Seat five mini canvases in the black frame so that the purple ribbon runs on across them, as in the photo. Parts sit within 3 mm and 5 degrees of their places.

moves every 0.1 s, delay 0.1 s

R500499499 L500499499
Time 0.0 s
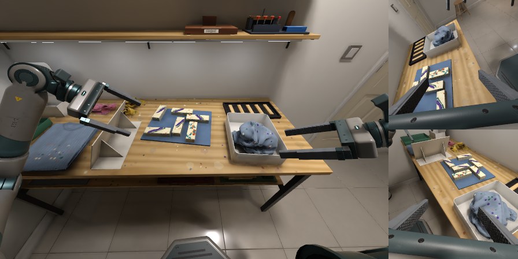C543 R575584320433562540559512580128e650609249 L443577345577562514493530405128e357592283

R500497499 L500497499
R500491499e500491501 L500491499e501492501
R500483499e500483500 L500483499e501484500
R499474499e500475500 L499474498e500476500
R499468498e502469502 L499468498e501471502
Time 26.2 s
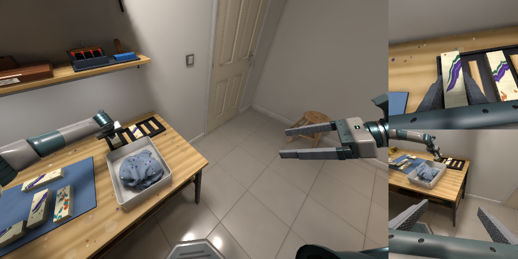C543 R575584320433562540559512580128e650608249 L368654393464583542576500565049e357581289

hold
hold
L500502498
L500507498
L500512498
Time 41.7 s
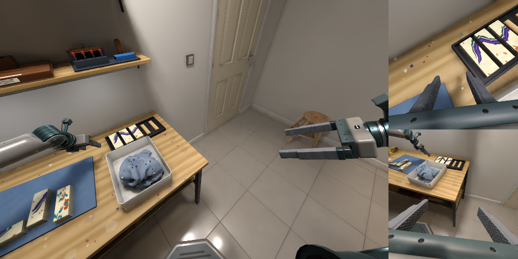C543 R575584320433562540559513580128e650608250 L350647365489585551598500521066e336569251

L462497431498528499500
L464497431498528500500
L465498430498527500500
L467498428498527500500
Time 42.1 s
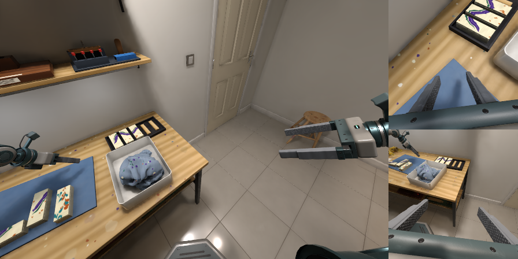C543 R575584321433562540559512580128e650608250 L337646341506587549599500488066e332560228

L468499426498528500500e502482459
L469500424498529500500e503485463
L471501423499529500500e504490467
L473502422499529501500
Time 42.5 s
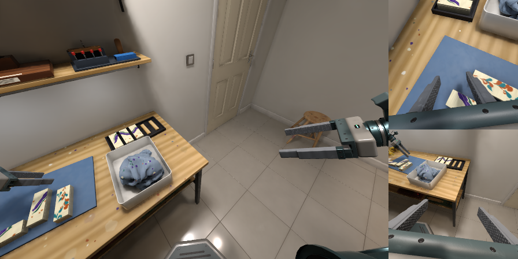C543 R575584321433562540559512580128e651608250 L326646316521588542590499457066e332552213

L474504421498528501500
L475505420498526501500
L476507421498523501500
L480510428499517501500
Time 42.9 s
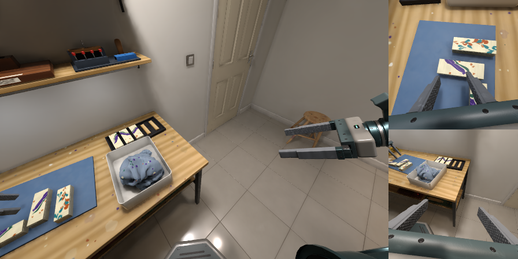C543 R575584321433562540559512580128e650608250 L316648290532589532572499430066e334549204

L483512438499511501500
L488513455
L492512470
L497509485500501500500
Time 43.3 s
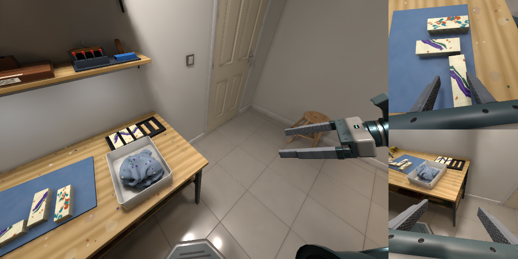C543 R575584321433562540559512580128e650608250 L310652268536589526560499420066e336548198

L499504493e500504498
hold
hold
hold
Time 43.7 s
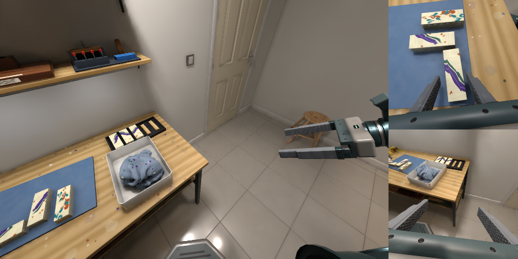C543 R575584321433562540559512580128e650608250 L309655264537589526559499419066e336549197

hold
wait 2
L502499500
hold
hold
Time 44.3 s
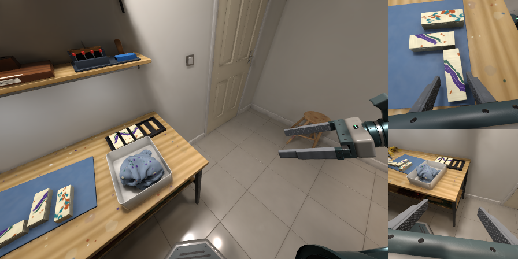C543 R575584321433562540559512580128e650609250 L309655264536589526559499419066e336549197

hold
L504502500500500501500
L506506500
L508511501
L508514503
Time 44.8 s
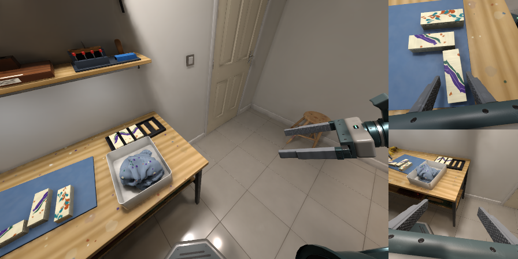C543 R575584321433562540559512580128e650609250 L310656265536590526559499419066e336549197

L508516504
L507515504
L506512503
L505509502
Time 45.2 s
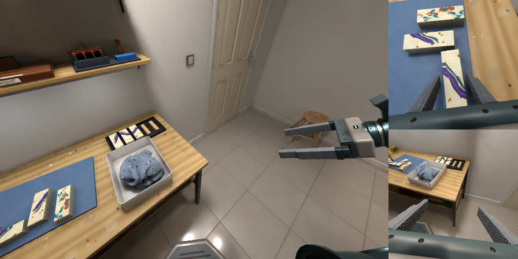C543 R575584321433562540559512580128e650608250 L312661266536590526559500419066e335550199

hold
hold
hold
hold
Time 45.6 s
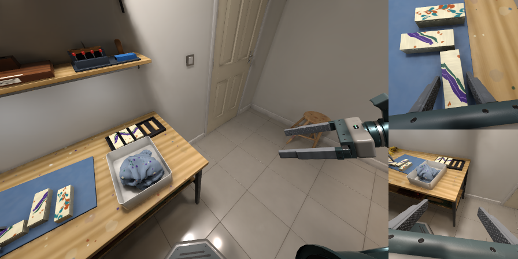C543 R575584321433562540559512580128e650609250 L313664267536590526559500419066e335551201

L501499499500500500471
hold
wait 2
L501496499
L501491499
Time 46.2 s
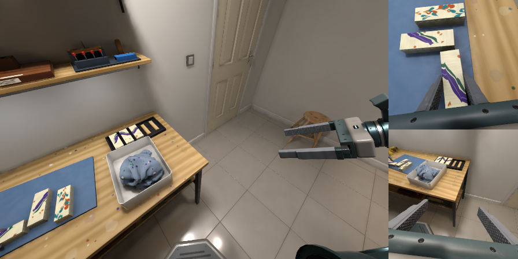C543 R575584321433562540559512580128e650609250 L313664267536590526559499419050e335551201

L500483499
L500474499
L503469509
L506469527501499500500
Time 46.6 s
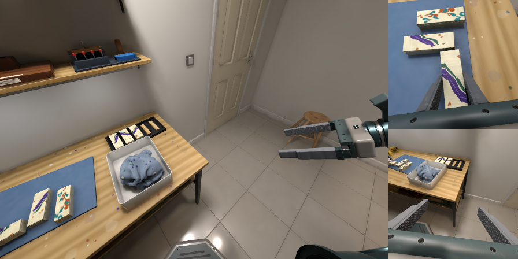C543 R575584321433562540559512580128e650609250 L313659267536590526559499419049e336549198

L511474549500496500500
L514480566500491500500
L517484577500486500500e493511528
L519488580501481500500e494513529
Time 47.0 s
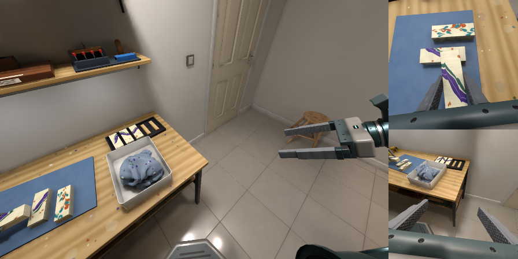C543 R575584321433562540559512580128e650608250 L316650284534590528564499423049e334549204

L521489581501478500500
L523491580501476500500
L526492579501476500500
L529494578501476500500
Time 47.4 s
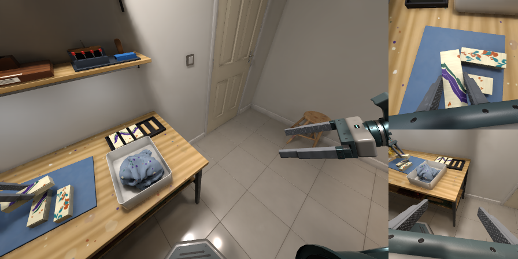C543 R575584321433562540559512580128e651608250 L322647308527590534579499439049e333552212

L531494577501476500500
L532495577501475500500
L534495575501475501500
L537496574501475501500e506518560
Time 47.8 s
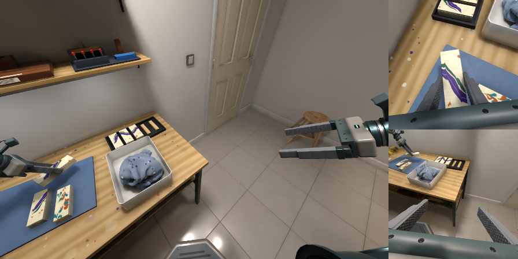C543 R575584321433562540559512580128e651608250 L334645338515590541595499467049e332561232

L539496572501476501500e510516564
L542497570501476500500e514515568
L543498568501476500500e519517571
L546499567501475500500e524516572
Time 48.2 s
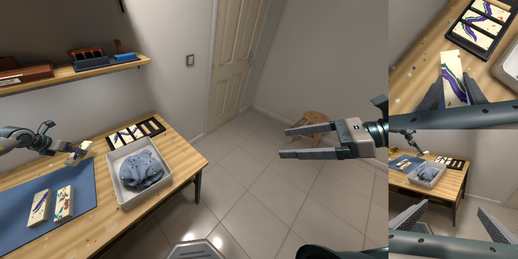C543 R575584321433562540559512580128e650609249 L345645360504590544600500492049e335565248

L548499565501475500500
L550499563501475501500
L552500560501476501500
L554501559501476501500
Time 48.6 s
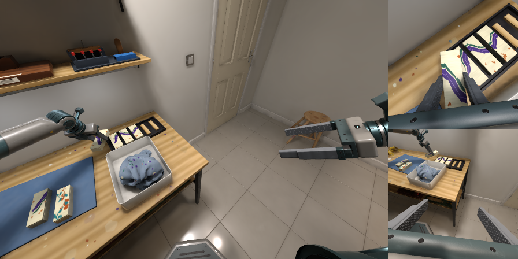C543 R575584320433562540559512580128e650608249 L363645385490590543597499524049e348571279

L555502557501476500500
L557504555500476500500
L559505552500478500500e573507569
L561507550500480501500
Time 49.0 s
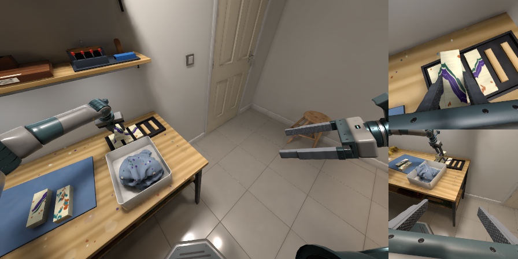C543 R575584320433562540559512580128e650608249 L382646405479590538586499550049e369575303

L559508546501485501500
L554511539501490501500
L543512530501495500500
L529513520
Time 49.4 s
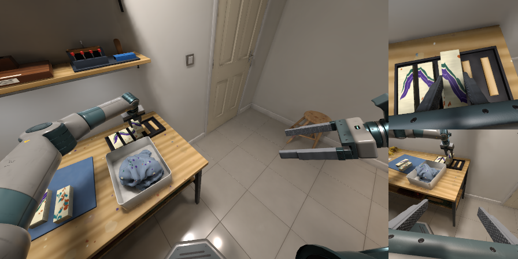C543 R575584320433562540559512580128e650609249 L400649419472590534577500564049e388577317

L516512510
hold
L501503500500500500500
hold
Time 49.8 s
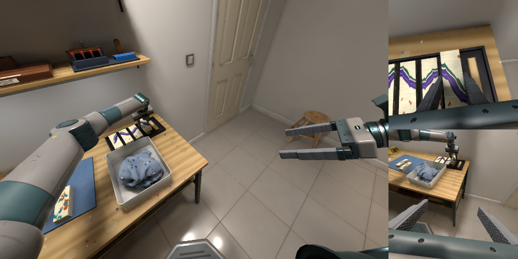C543 R575584320433562540559513580128e650608249 L408653425471589534576499565049e400579322

hold
hold
hold
hold
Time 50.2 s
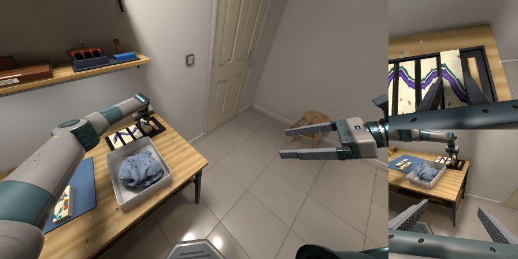C543 R575584320433562540559513580128e650609249 L408654425471590534576500565049e401579322

L499499498
L498499497
hold
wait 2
L497503500500499500500
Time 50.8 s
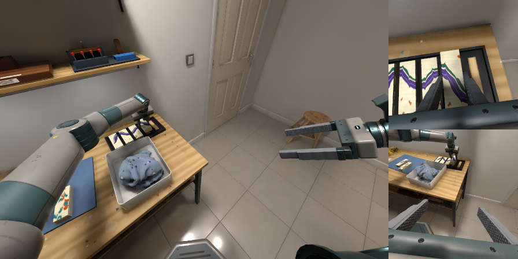C543 R575584320433562540559513580128e650609249 L408654425471590534576500565049e400579322

L496508501
L496513500
L497515500
L498515499
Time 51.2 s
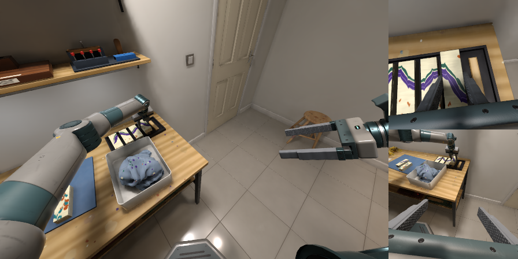C543 R575584320433562540559513580128e650609249 L407656426471590534575500566049e402580322

L499513499
L500512498
L500511498
L499509498
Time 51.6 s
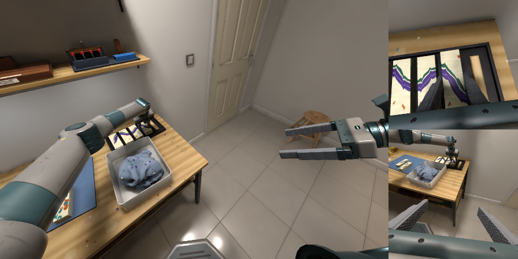C543 R575584320433562540559513580128e650609249 L407661426471590534575500566049e404583322

L499506499
L499503499
hold
hold
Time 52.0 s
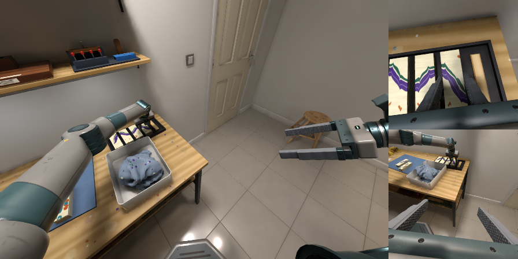C543 R575584320433562540559512580128e650609249 L407664426471590534575500566049e405584322

hold
L499499499
hold
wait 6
L499499498500500500510
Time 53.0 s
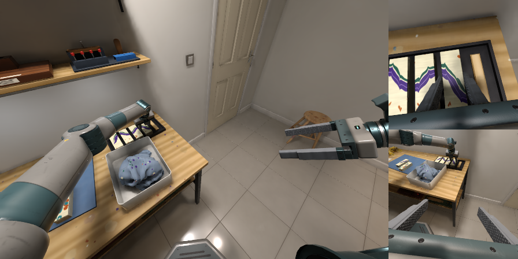C543 R575584320433562540559513580128e650609249 L407664426471590534575500566049e405584322

L499499498500500500507
hold
L500499499
L500498499
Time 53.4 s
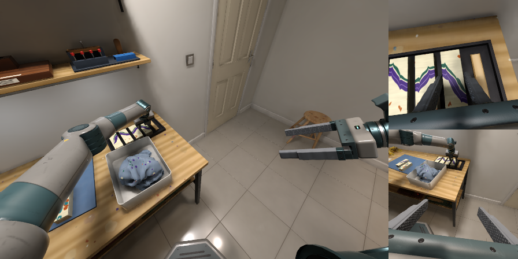C543 R575584320433562540559513580128e650609249 L406664426471590534575500566056e405584322

L500495499
L499489498
L499481498
L496474496500501499500
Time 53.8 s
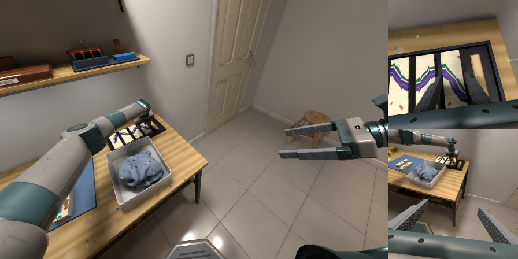C543 R575584320433562540559513580128e650609249 L406661426471590534575500566056e403583322

L484470486500504499500
L470471474500510500500
L459477464501519500500
L456483460501529500510
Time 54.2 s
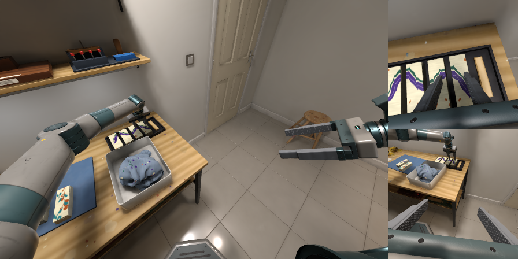C543 R575584320433562540559513580128e649609249 L400653421473589536580500560056e393579319

L459489460501535500500
L463491462501538500500
L467493463501538500500
L469494463501538499500
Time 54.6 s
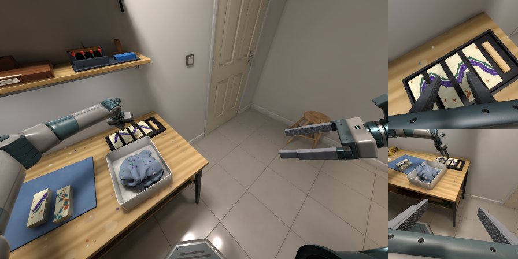C543 R575584320433562540559512580128e650609249 L387649408489589545597500524066e367577302

L470495462502538499500
L470496461502539499500
L470496460502539499500
L471496459502538499500
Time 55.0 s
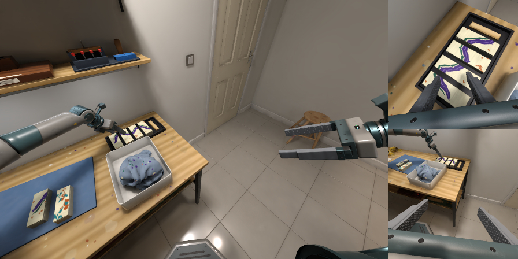C543 R575584320433562540559513580128e650609249 L377647395510588547598500480066e352575284

L472496458502538499500
L472497457501538499500
L473497456501538498500
L473498455501538498500
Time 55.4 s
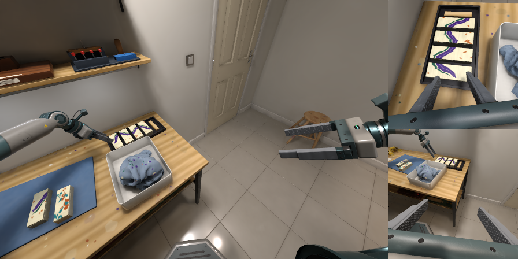C543 R575584320433562540559512580128e650609249 L366647380532587537576500435066e344574270

L474498454501539498500
L474498453501539499500
L475499452501539499500
L475499451501538499500
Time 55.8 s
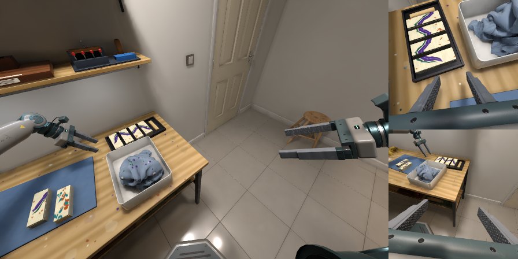C543 R575584320433562540559512580128e650609249 L357646364547586520540500408066e343575268

L475500450500538498500
L475500450500538498500
L475501449500539499500
L475501449499539499500
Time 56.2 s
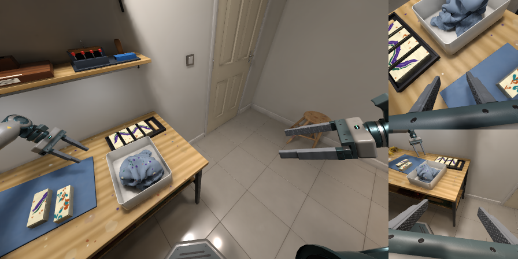C543 R575584320433562540559512580128e650609249 L348647347554584498496501400066e344575270

L475501448499539500500
L475501448499538500500
L474503447499538500500
L473503446498538500500
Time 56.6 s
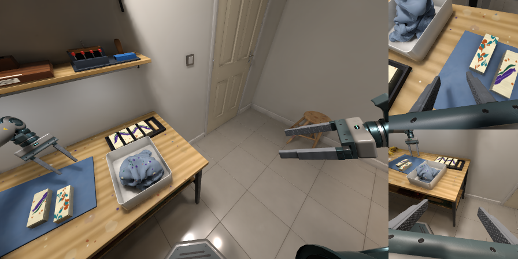C543 R575584320433562540559512580128e650609249 L340647332550584478458501409066e345575272

L472505442498538500500
L471507439498536500500e489494477
L472510438498529500500e486493469
L476512444499520500500
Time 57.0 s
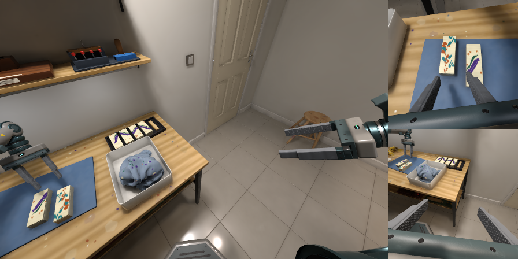C543 R575584320433562540559512580128e650609249 L331650313536583458423501436066e342574267

L483513458
L490513473
L495509487
L498504494
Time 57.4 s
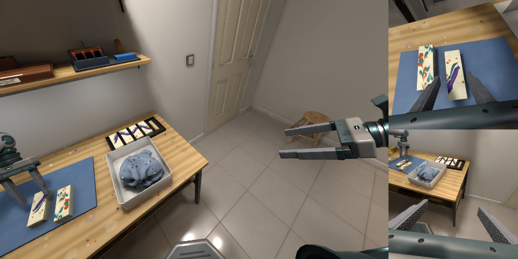C543 R575584321433562540559512580128e650609250 L325655299530583453416500446066e338573257

L500500498500500500500
hold
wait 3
L501499500
L502499500
